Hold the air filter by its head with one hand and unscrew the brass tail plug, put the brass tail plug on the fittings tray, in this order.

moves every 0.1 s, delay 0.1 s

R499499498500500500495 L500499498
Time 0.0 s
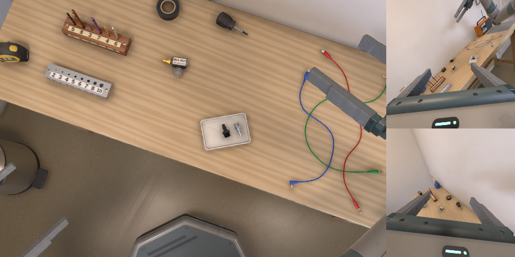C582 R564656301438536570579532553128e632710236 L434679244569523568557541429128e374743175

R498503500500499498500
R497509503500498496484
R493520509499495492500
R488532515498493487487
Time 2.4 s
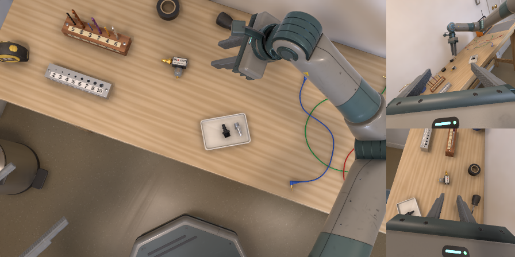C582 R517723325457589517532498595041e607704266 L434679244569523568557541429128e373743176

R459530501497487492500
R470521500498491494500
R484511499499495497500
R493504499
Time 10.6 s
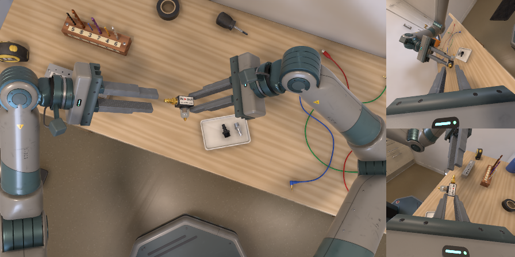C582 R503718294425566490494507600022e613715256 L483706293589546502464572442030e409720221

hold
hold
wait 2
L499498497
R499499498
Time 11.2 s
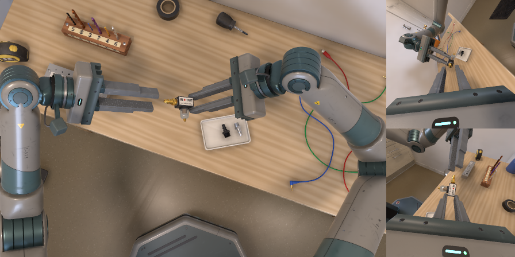C582 R503718293425565490494507600022e613715256 L483706293589546502463573442030e409720221

L499498497
hold
hold
L503501498
L507503499
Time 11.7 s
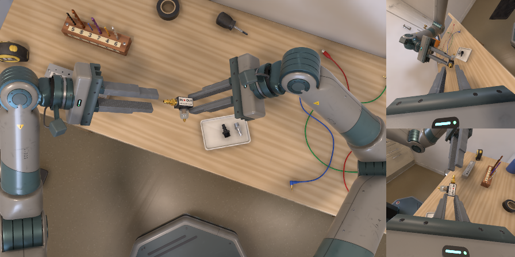C582 R503718293425565490494507600022e613715256 L483706293589546502463573442030e409720221

L514506500
L519508501501499500500
L521510501
L520510500
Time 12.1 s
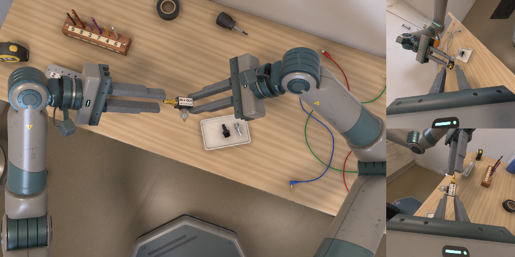C582 R503718293425565490494507600022e613715256 L487708293589546502464573442030e411721221

L516508499
L512505499
hold
hold
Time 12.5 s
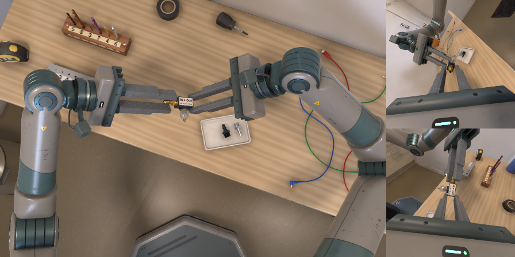C582 R503718293425565490494507600022e613715256 L493711293589546503464573442030e414724221

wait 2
L500499499
L501499499500500499470
hold
L500499499
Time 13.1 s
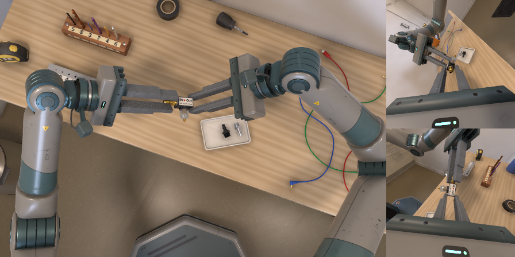C582 R503718293425565490494507600022e613715256 L493711293589546503464573442013e414724221

L500499499500500500500
L500499499498499500500
L500499499490495500500
L500499499478489499500e504500501
L499499499462480498500
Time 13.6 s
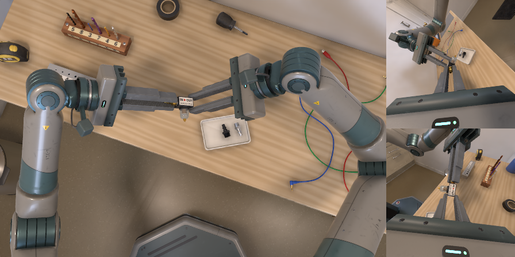C582 R503718293425565490494508600022e613715256 L493711293589546502467567434013e415724221

L499499499449473497500
L499499498440468496500e504502500
L499499498437466496500
L500499499435466496500
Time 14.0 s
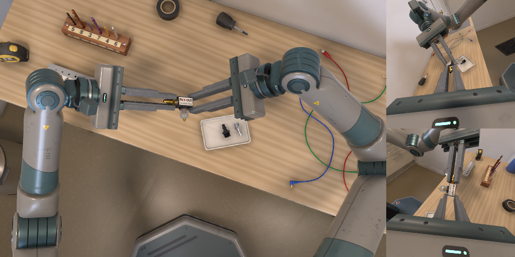C582 R503718293425566491494507600022e613715256 L493711293589546503491523403013e415724221

R500498498500500501500 L500499499435466496500e505501501
L500499499435465496500
L500499499435465496500
L499499499435465496500
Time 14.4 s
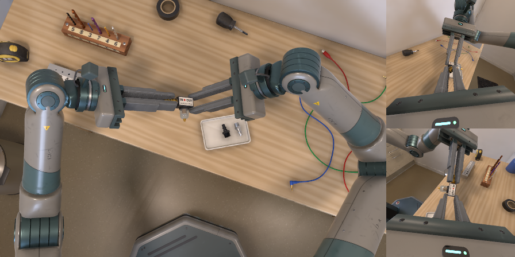C582 R503718293425565491494507600022e613715255 L493711293589546503531445423013e416725221

L499499499434465496500e505501501
L499499499434466496500
L499500499434466497500
L499500499435466497500e506500501
